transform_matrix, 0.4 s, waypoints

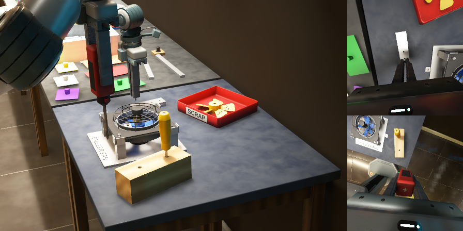R 367 -333 357, 0 0 -100, 17 -99 0, 42. L 594 227 64, 1 0 -100, 12 -99 0, 7. Base. Camera 135 -1433 777, 30 85 -42, 94 -35 -3
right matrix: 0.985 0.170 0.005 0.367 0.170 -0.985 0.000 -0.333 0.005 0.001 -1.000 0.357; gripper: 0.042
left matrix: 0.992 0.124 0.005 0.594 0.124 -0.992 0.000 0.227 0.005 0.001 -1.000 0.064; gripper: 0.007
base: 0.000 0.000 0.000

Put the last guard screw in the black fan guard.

right matrix: 0.985 0.170 0.005 0.367 0.170 -0.985 0.000 -0.333 0.005 0.001 -1.000 0.358; gripper: 0.031
left matrix: 0.992 0.123 0.005 0.602 0.123 -0.992 0.000 0.087 0.005 0.001 -1.000 0.125; gripper: 0.000
